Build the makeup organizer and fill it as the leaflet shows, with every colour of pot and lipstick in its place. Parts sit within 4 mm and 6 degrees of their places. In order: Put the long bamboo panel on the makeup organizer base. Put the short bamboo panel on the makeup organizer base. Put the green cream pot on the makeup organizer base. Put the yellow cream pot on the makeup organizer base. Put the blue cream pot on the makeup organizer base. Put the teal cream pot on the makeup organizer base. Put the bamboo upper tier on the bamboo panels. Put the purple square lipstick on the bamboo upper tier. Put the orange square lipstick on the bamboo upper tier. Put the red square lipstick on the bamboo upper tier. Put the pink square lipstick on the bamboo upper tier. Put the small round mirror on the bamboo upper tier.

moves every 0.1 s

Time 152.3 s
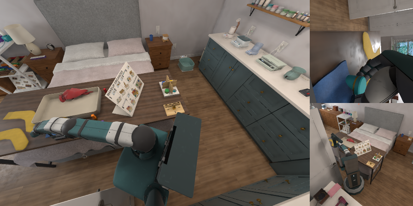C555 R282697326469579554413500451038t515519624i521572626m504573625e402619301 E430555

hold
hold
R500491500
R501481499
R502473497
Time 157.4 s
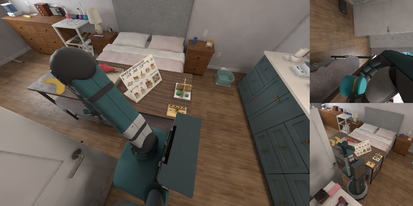C555 R387664355492579561401499488038t515518624i521572626m504572625e449540311 E430555

B484500510
R501499500 B470500517
Rt499510499m501497499 B458500521
B448499525
B440499529
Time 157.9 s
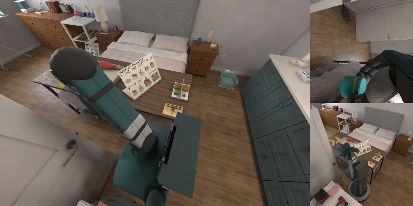C555 R387664355493579561401500489038t514518625i521572626m504572625e447540312 E430555

B435499532
B433499533
B434498534
B438498532
Rt502510499i500493499m500497499 B445499528
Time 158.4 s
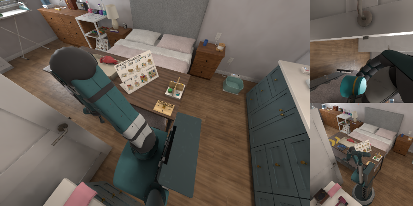C555 R387664355492579561401499489038t514518625i521572626m504572625e449540311 E430555

B455499522
B467500518
B480500511
B491500505
B495500507
